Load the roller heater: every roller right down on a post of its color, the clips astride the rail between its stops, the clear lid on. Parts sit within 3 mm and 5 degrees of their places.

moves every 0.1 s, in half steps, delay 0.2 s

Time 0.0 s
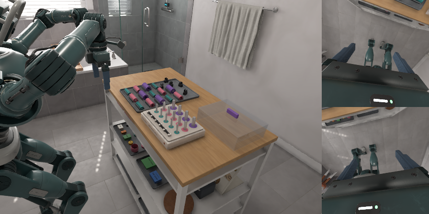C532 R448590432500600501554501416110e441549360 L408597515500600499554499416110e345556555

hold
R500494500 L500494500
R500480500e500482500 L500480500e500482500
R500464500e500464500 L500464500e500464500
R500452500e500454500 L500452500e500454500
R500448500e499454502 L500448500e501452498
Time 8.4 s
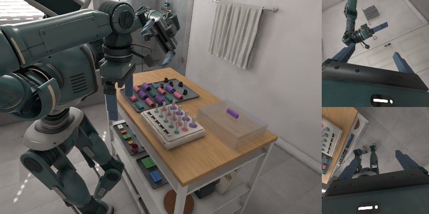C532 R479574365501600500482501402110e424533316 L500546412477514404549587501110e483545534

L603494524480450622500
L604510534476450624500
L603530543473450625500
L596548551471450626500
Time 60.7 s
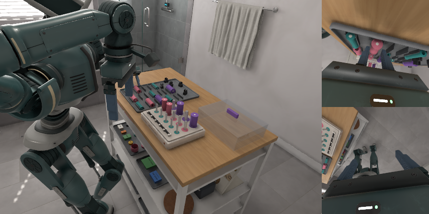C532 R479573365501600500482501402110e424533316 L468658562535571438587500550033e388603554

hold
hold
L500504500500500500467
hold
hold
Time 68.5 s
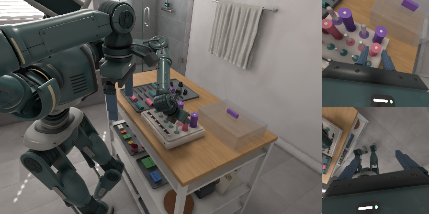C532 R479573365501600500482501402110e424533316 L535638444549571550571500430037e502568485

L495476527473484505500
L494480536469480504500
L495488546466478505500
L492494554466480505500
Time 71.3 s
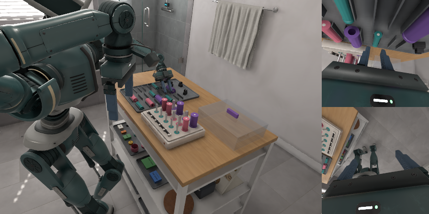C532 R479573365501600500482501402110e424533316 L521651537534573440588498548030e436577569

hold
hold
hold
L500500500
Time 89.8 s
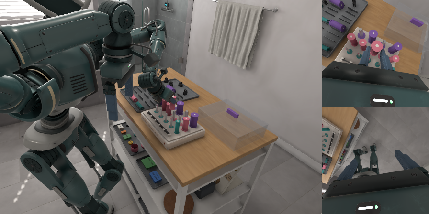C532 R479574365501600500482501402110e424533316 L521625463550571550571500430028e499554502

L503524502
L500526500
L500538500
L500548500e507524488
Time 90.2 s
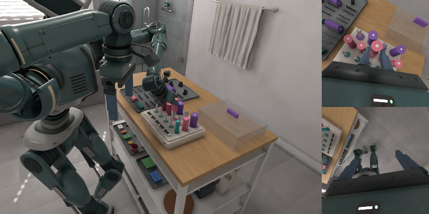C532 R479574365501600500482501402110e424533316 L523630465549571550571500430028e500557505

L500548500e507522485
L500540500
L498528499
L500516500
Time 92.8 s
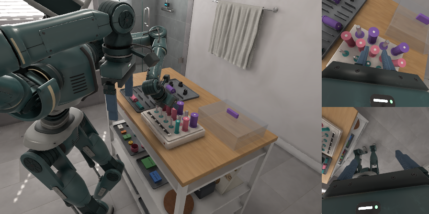C532 R479573365501600500482501402110e424533316 L523634465549571550571500430037e501562505

hold
L501496503500506507500
L500492507502512515509
L500488514503518521500
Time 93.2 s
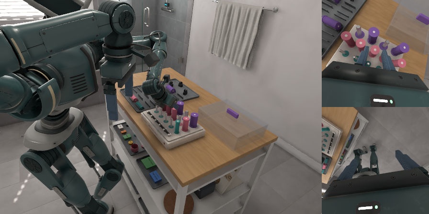C532 R479573365501600500482501402110e424533316 L523634465549572549571500429037e501568508

L501488522504522528500
L501488532504524531500
L502488539504526531500
L502492546504524531500
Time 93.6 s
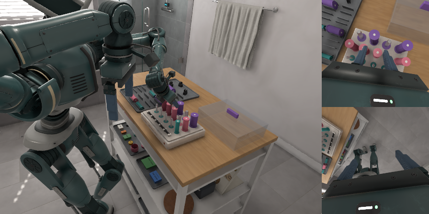C532 R479574365501600500482501402110e424533316 L523631470541580544556515419046e498564518

L502494553506524532500
L503498563506524532500
L501502569504524531500
L502504577504524531500
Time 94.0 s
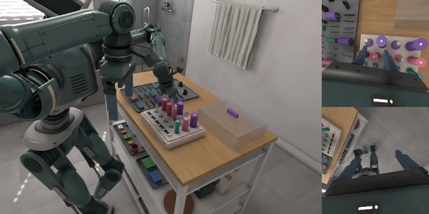C532 R479574365501600500482501402110e424533316 L524630479531586540538527412046e493563527

L503508578504526531500
L504512580506526532500
L504512580507524530500e466502540
L502514579505524529500
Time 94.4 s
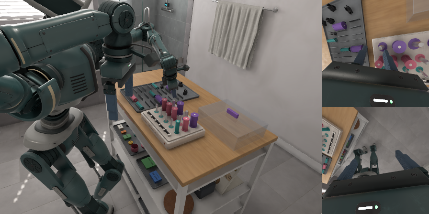C532 R479573365501600500482501402110e424533316 L524631496518591537513535407046e485564540

L503516578504526531500
L503520578506524532500
L504522580506524532500
L504522580504526531500
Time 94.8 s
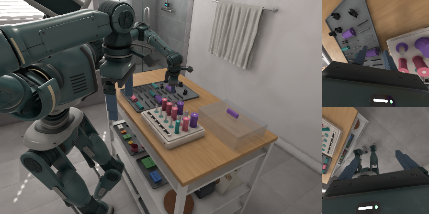C532 R479573365501600500482501402110e424533316 L525634513504592538488539409046e478565548

L502522579504526531500
L503522578505524529500e495502504
L502522579507524530500
L503520575506526532500
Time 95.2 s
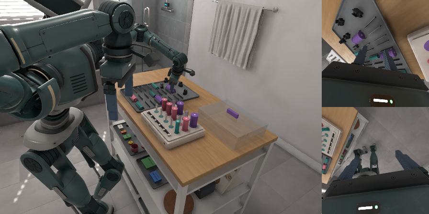C532 R479573365501600500482501402110e424533316 L526639530490590542462535414046e474568552

L502522572504526531500
L503520566504526531500
L503518556504526531500
L503518547504526531500
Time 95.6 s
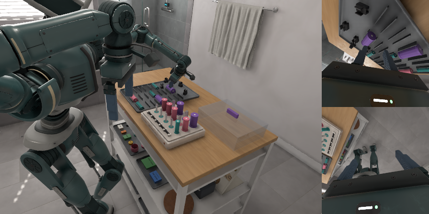C532 R479573365501600500482501402110e424533316 L527644547479585547440527425046e475569551

L502518542505524529500
L503514533505524529500
L501512524505524529500
L501512517505520527500
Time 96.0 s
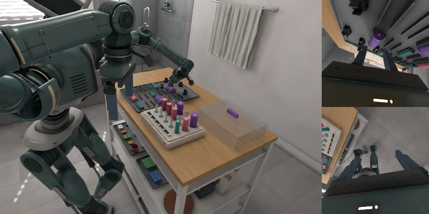C532 R479573365501600500482501402110e424533316 L527648557470578555423513438046e479572548

L501508510503516518500
L500504504501508510500
hold
L500500500500500500500
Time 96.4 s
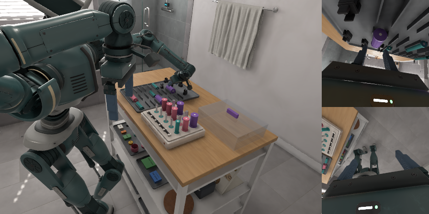C532 R479574365501600500482501402110e424533316 L527650560465571561413501450046e483574544

hold
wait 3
L499518497
L499534494498502499495
L499538494
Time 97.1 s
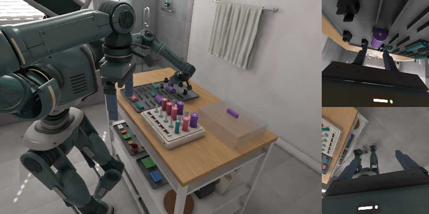C532 R479573365501600500482501402110e424533316 L527650560465571561413500450046e483575543

L499530497
L501522498
L501514498
L500506500
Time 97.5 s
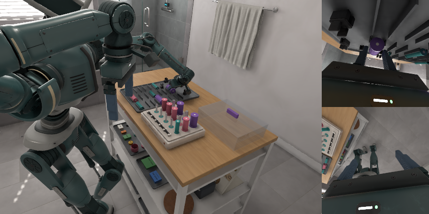C532 R479573365501600500482501402110e424533316 L527658559466571561413500451041e484578542

L500506500
hold
hold
L500506500498500499460
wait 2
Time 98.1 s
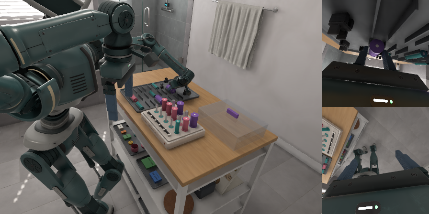C532 R479574365501600500482501402110e424533316 L527658559465571561413500451041e485579541

hold
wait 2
L500494500
L500480500
L500462500
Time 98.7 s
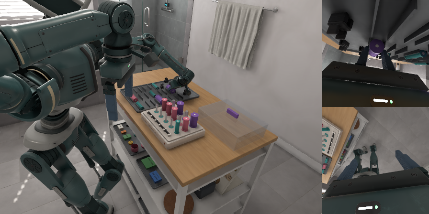C532 R479574365501600500482501402110e424533316 L527658559466571561413500451036e485579542

L500450496497500498500
L502446485486500491500
L503446473475500487500
L504448460468498483500
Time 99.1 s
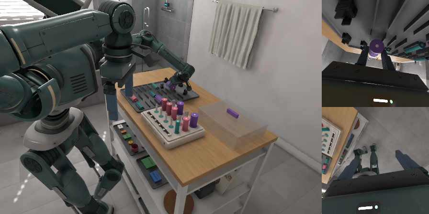C532 R479573365501600500482501402110e424533316 L527649558468575558413501451036e481574546

L505450447465498480500
L506454430465500480500
L509456418465500480500
L510458409467500481500
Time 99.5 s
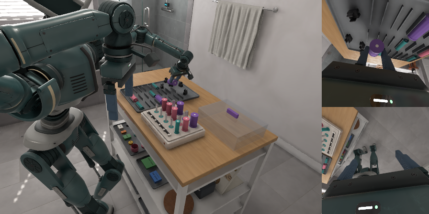C532 R479573365501600500482501402110e424533316 L528639548478589540413501450036e474570552

L511460408467500481500e485488509
L510464405465500480500e489490507
L510466405465500480500e489494507
L510470405465500480500e492498505
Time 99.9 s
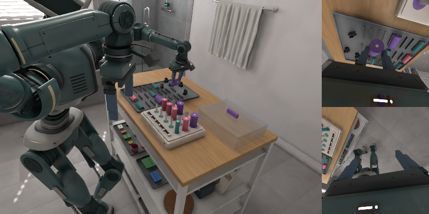C532 R479573365501600500482501402110e424533316 L530629529492598516413501450036e469568555

L511472408465500480500e492498505
L509478407465500480500
L510480405465500480500
L510486405462500481500
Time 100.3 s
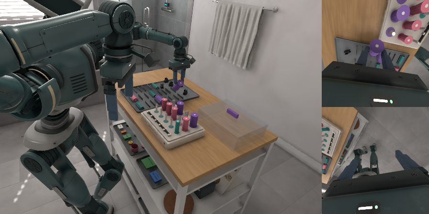C532 R479574365501600500482501402110e424533316 L532623508507599490413501450036e467567557

L511492408463500479500
L510500416465500480500
L509504425465500480500
L506510438465500480500
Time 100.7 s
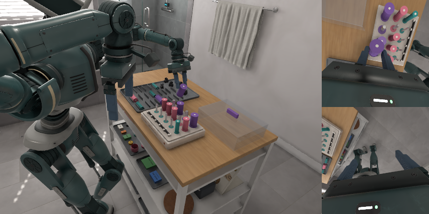C532 R479573365501600500482501402110e424533316 L535620488521591465414501450036e467569557

L504514453467500481500
L503516469473502483500
L502514482480500487500
L500508493490500494500
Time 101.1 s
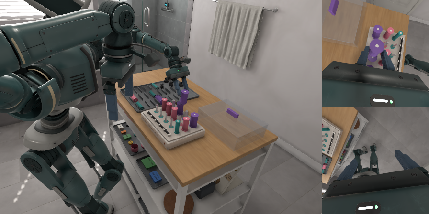C532 R479573365501600500482501402110e424533316 L536622476533576444414500449036e465573559

hold
hold
hold
hold
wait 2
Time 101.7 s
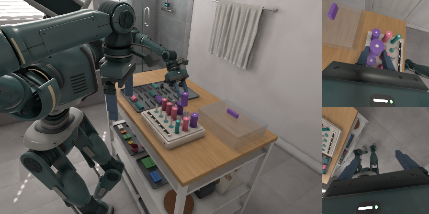C532 R479573365501600500482501402110e424533316 L536624474536571439414501450036e463574560

L514506481499500502500e520492487
L527512465
L523518467
L510522485
L502524497
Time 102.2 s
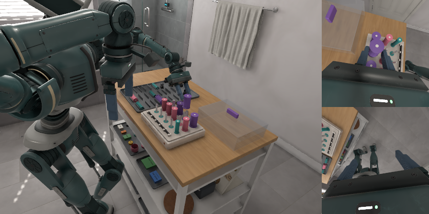C532 R479574365501600500482501402110e424533316 L540625470535571439414500450036e467573557

L500528500
L500538500
L501546498
L498548499
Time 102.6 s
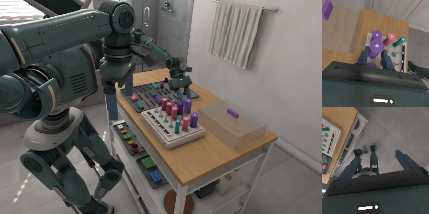C532 R479573365501600500482501402110e424533316 L540631469535571439414500449036e470575555

L498540499
L500528500
L501516498
hold
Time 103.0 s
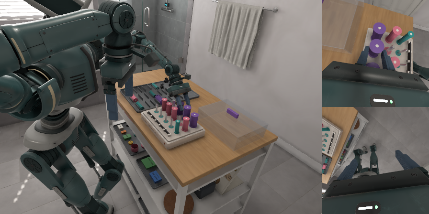C532 R479573365501600500482501402110e424533316 L540641469536571439414500449036e471578554

hold
hold
L501502498500500500510
L501502498500500500509
hold
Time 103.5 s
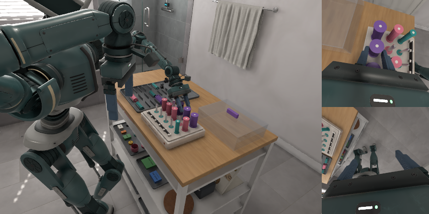C532 R479573365501600500482501402110e424533316 L540642469536571439414500449036e472579554

hold
hold
hold
L500486500
L499470502
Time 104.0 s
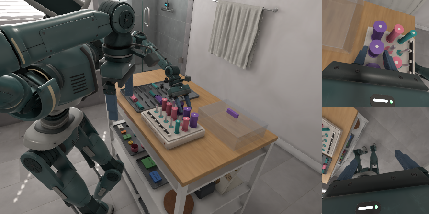C532 R479573365501600500482501402110e424533316 L540642468536571439414500449045e472579554

L499458502e494482506
L497454501498496503500
L495456504495490508500
L493464507491484514485
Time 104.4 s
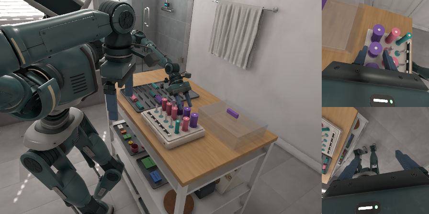C532 R479573365501600500482501402110e424533316 L540635469536571439414500449045e471576555

L488470511490478520500
L482478517488474523500
L477482521485472524500
L474488526485472524500
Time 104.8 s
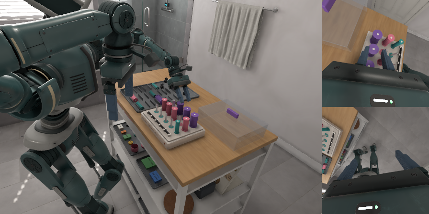C532 R479574365501600500482501402110e424533316 L539629470535571439421488440031e468574557

L470492529487472525500
L465496533487472525500
L460498537485472524500
L456502541485472524500
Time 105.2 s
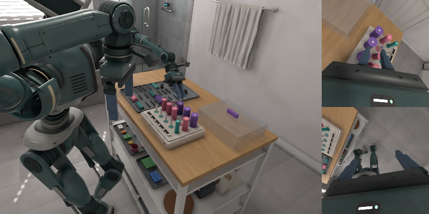C532 R479574365501600500482501402110e424533316 L533626476535571439439469428030e461574561

L455506542487472525500
L453508544487472525500
L453508544488474523500
L453510544487472525500
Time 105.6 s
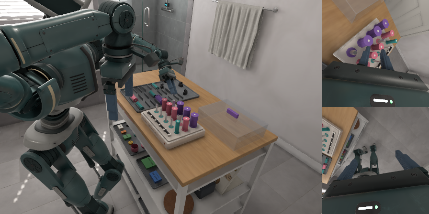C532 R479573365501600500482501402110e424533316 L524626484535571439462451421030e448575566

L455512542487472525500e432510507
L453514544487472525500e430512506
L453514544485472524500
L455516542485474524500
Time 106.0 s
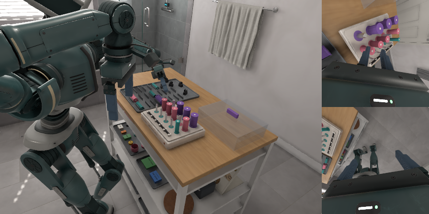C532 R479574365501600500482501402110e424533316 L512628495535571439492438422030e429578569

L453518544487472525500
L453518544487472525500
L453518544487472525500
L455518542487472525500e439502488
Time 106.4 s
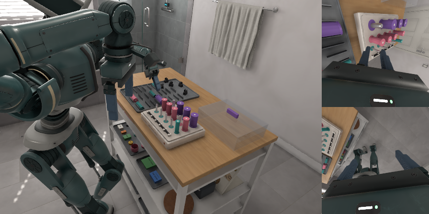C532 R479573365501600500482501402110e424533316 L504631503535571439516431429030e418578569

L455518542487472525500e443502485
L455518542487474525500e446500485
L453520544487472525500
L455520545487472525500
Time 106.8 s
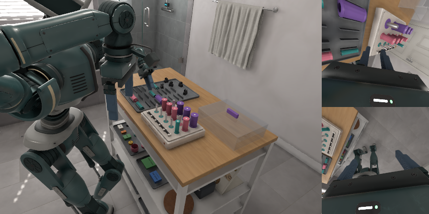C532 R479574365501600500482501402110e424533316 L493636514535571439546430445030e401578565

L453520544485472524500
L453520544485472524500
L453520544487472525500
L455520542487474525500
